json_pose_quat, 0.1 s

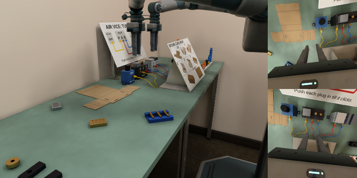R 654 -63 206, 0 0 -100, -2 -100 0, 33. L 654 182 217, 0 0 -100, -2 -100 0, 33. Base. Camera 121 1168 392, 46 -82 -33, -87 -49 -2
{"right": {"position": [0.654, -0.063, 0.206], "rotation": [0.002, -1.000, 0.010, -0.002], "gripper": 0.033}, "left": {"position": [0.654, 0.182, 0.217], "rotation": [0.002, -1.000, 0.011, 0.001], "gripper": 0.033}, "base": [0.000, 0.000, 0.000]}

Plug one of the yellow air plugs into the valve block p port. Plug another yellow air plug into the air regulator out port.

{"right": {"position": [0.649, -0.069, 0.216], "rotation": [0.000, -1.000, 0.010, 0.002]}, "left": {"position": [0.654, 0.181, 0.216], "rotation": [0.002, -1.000, 0.011, 0.002]}}
